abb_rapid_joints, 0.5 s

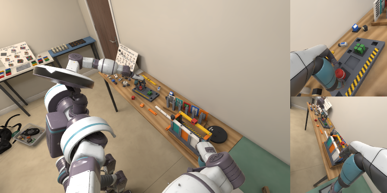R joints 72 122 -50 116 140 -56 -56, 430 -568 344, 0 0 -100, 71 70 0, 119, tips 21 -14 152, 30 130 154, 6 130 154. L joints 124 67 -120 103 69 -33 30, 737 376 57, -1 0 -100, -95 31 1, 28, tips 21 -24 153, 22 -90 155, 9 -55 85. Torso joints 443. Camera 105 -689 1065, 39 62 -68, 78 -61 -11
T_ROB_R: MoveAbsJ [71.7,121.9,-49.5,115.6,140.4,-56.5,-56.2], vmax, fine, tool0;
T_ROB_R: g_MoveTo 119.0;
T_ROB_R: Set_thumb [21.4,-13.7,151.9];
T_ROB_R: Set_index [29.9,129.7,153.6];
T_ROB_R: Set_middle [5.8,130.3,154.5];
T_ROB_L: MoveAbsJ [124.4,67.0,-120.2,103.0,69.0,-33.1,30.3], vmax, fine, tool0;
T_ROB_L: g_MoveTo 28.4;
T_ROB_L: Set_thumb [21.5,-23.7,153.2];
T_ROB_L: Set_index [22.1,-90.2,154.9];
T_ROB_L: Set_middle [9.0,-54.8,85.0];
Set_torso [443.4];

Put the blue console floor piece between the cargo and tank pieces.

T_ROB_R: MoveAbsJ [72.0,122.2,-49.4,115.5,140.7,-56.7,-56.3], vmax, fine, tool0;
T_ROB_R: Set_thumb [21.2,-13.5,151.9];
T_ROB_R: Set_index [30.0,129.5,153.6];
T_ROB_R: Set_middle [5.7,130.2,154.5];
T_ROB_L: MoveAbsJ [128.6,67.5,-121.4,104.3,71.4,-35.2,29.3], vmax, fine, tool0;
T_ROB_L: g_MoveTo 27.7;
T_ROB_L: Set_thumb [21.4,-24.7,153.2];
T_ROB_L: Set_index [22.1,-91.0,155.1];
T_ROB_L: Set_middle [8.0,-54.7,92.9];
Set_torso [440.8];
